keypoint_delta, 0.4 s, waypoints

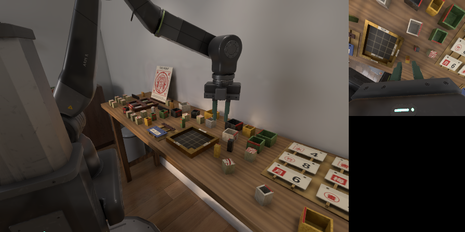R 149 247 525, -1 100 0, 93 0 -36, 27. Base. Camera 396, -2 41 91, 100 6 0

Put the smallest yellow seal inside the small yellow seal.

R481560472507499511496499490 B500500500
